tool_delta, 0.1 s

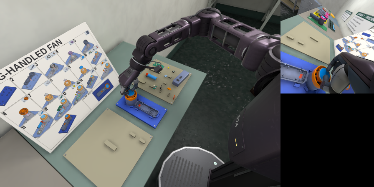R -53 490 383, 0 100 -1, -81 0 -58, 4, tips 14 27 90, 15 52 91, 5 36 62, -9 34 55, -18 33 50. Base. Camera 561, -2 79 61, 100 2 0

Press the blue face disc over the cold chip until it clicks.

R500499512500500500501t500500500i500500500m500501500r500500500l501500500 B500500500
